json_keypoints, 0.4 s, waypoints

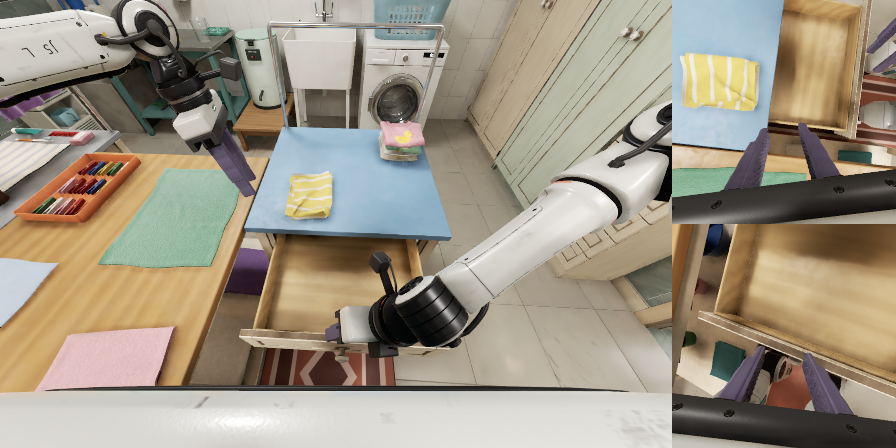R 251 -19 833, 10 34 -93, 12 -94 -33, 57. L 513 191 1010, -5 -24 -97, -97 -22 11, 44. Base. Head 0 52. Camera 145 0 1338, 61 0 -79, 0 -100 0
{"right": {"points": [239.2, -60.3, 944.8, 246.3, 16.9, 845.3, 255.4, -55.7, 819.8]}, "left": {"points": [520.0, 219.3, 1126.3, 482.2, 184.0, 1013.3, 544.6, 198.2, 1006.4]}, "base": [0.0, 0.0, 0.000], "head": [0.001, 0.909]}

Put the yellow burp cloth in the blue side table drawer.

{"right": {"points": [280.0, -65.4, 961.2, 281.3, 7.4, 859.1, 303.9, -58.2, 838.3]}, "left": {"points": [525.5, 215.7, 1106.4, 495.1, 173.7, 993.5, 549.1, 207.5, 984.7]}}
